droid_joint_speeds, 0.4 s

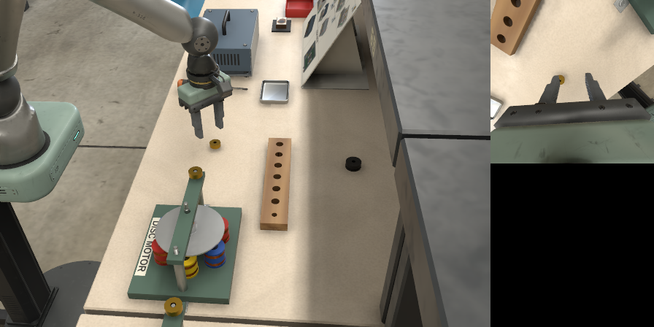R joints 29 28 39 107 -22 52 65, 523 10 102, 0 0 -100, -71 -70 0, 46. Torso joints 525. Camera 726 -932 782, -10 76 -64, 99 10 -4

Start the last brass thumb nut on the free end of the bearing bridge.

[-0.15, 0.23, 0.14, 0.05, -0.31, -0.12, -0.71, 0.58, 0.000]
